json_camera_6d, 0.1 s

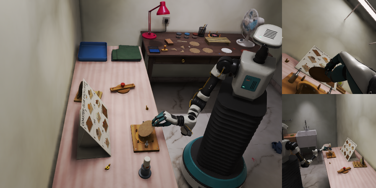R 78 178 1363, -91 38 15, -39 -70 -60, 0, tips 15 40 124, 23 51 125, 6 52 125, -10 43 56, -22 42 51. Base. Camera 1079, 8 -79 -61
{"arm": {"position": [0.078, 0.178, 1.363], "rotation": [0.123, 0.610, -0.783, -0.386, -0.698, -0.603], "gripper": 0.000, "thumb": [0.015, 0.040, 0.124], "index": [0.023, 0.051, 0.125], "middle": [0.006, 0.052, 0.125], "ring": [-0.010, 0.043, 0.056], "little": [-0.022, 0.042, 0.051]}, "base": [0.000, 0.000, 0.000]}

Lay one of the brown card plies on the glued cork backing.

{"arm": {"position": [0.076, 0.181, 1.364], "rotation": [0.123, 0.609, -0.783, -0.386, -0.698, -0.604], "gripper": 0.000, "thumb": [0.022, 0.081, 0.099], "index": [0.017, 0.029, 0.113], "middle": [0.004, 0.031, 0.112], "ring": [-0.011, 0.042, 0.056], "little": [-0.022, 0.042, 0.051]}, "base": [0.000, 0.000, 0.000]}
